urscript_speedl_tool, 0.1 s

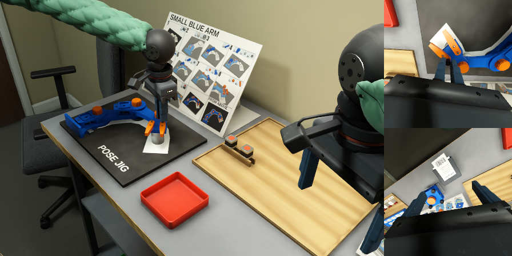R 196 364 325, 0 100 0, -42 0 91, 110. L -83 560 848, 0 100 -1, -51 1 86, 13. Base. Camera 663, 0 58 81, 100 -1 0

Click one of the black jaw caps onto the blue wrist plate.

speedl(in_tool([0.000, 0.000, 0.000, 0.00, 0.00, 0.00]), a=5) # right
rq_move(0) # right
speedl(in_tool([-0.001, 0.000, 0.021, 0.00, 0.00, 0.00]), a=5) # left
rq_move(255) # left
set_base([0.000, 0.000, 0.00])
